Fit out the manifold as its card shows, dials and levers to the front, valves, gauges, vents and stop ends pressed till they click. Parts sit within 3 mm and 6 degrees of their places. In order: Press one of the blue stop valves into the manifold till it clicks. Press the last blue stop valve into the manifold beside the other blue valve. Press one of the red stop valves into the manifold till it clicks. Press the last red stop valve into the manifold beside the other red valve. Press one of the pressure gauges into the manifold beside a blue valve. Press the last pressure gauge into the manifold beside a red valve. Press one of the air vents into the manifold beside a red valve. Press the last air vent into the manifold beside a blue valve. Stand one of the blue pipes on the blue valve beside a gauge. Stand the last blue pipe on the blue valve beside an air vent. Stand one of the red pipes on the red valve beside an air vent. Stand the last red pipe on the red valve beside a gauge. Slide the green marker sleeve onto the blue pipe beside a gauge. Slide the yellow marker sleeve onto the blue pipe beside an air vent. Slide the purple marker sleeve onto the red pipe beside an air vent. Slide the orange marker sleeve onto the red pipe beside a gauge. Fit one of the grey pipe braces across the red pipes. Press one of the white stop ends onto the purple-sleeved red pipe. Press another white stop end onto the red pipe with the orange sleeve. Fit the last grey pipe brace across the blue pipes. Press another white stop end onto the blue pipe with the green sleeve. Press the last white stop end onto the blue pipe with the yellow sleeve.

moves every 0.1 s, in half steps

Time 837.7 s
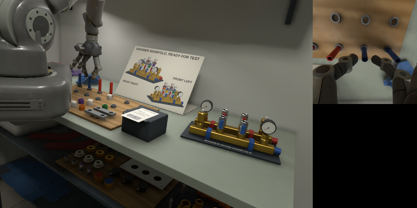C518 R417561542496600502416496554030t500472676i530622659m500525678r470625657e446449455

R500524500t500505500
R500514500m500494500
R500506500t500505500i500503497m500494500
Rt500504500m500494500
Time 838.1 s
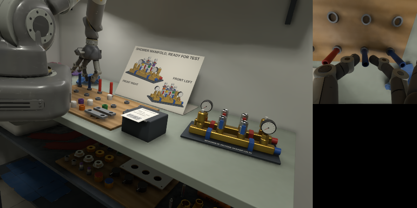C518 R417565542496600502416496554019t500477676i530621660m500519678r470625657e446451456

Rt500504500m500494500
Rt500504500m500494499
R498498498t500501500m500499499
Rt500504499i500503497m500493497r500498502
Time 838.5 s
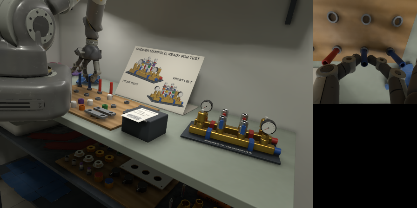C518 R417565541496600502416496554012t500480676i530621661m500515679r470625657e446451456

R500498500t500508497i500499501m500486494r500493506
Rt500512495i500495504m500480491
R500496500i500493506m500482492r500492506
R500482500t500512495i500492506m500482492r500492506
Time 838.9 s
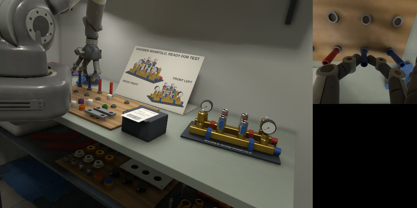C518 R417564542496600502416496554009t500481675i530616664m500513677r470618663e446451456

R500462498i500493505r500492506
R507434495r500492505
R514416490i500499501r500492505
R530410477r500492505e517454456
